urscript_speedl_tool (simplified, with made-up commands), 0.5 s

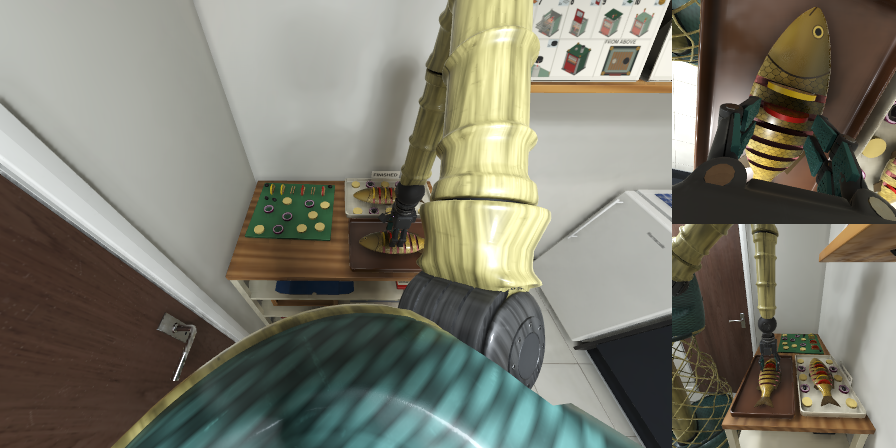R 227 719 535, 0 100 1, 1 -1 100, 68. Base. Head -40 51. Camera 790, 0 77 64, 100 0 0

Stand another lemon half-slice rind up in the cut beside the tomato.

speedl(in_tool([0.153, 0.101, -0.055, 0.00, 0.00, 0.02]), a=5)
rq_move(100)
set_base([0.000, 0.000, 0.000])
set_head([0.00, 0.00])
